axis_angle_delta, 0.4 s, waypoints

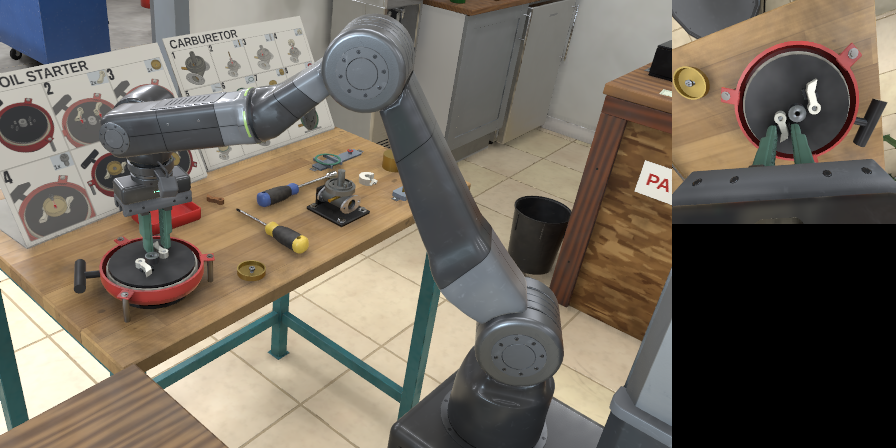R 601 238 69, 0 0 -100, 21 98 0, 18. Base. Camera -216 750 669, 56 -66 -50, -73 -68 8

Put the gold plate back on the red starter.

position: -0.1 -0.1 1.3; rotation: 0.16 0.08 -0.98 0.5; gripper: 2.5
base: 0.0 0.0 -0.1
